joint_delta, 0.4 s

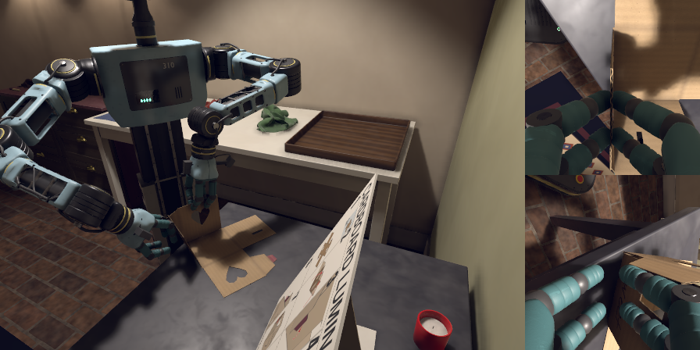R joints 60 43 -74 80 107 -74 -83, 477 -125 56, -21 57 -80, -28 75 60, 12, tips 19 -15 131, 19 13 131, -19 14 131, -19 -14 131. L joints 87 23 -99 100 86 -68 -98, 434 -14 105, 4 -21 -98, 100 9 2, 0, tips 18 5 130, 19 -7 130, -19 -7 130, -19 5 131. Torso joints 859. Base. Camera 1143 -197 567, -78 41 -47, 48 88 -3

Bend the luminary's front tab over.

R478544505573472587625501t500500500i500501500m500500500r500499500 L495497496493498502498500t500483490i500526484m500526484r500475484 B500500500
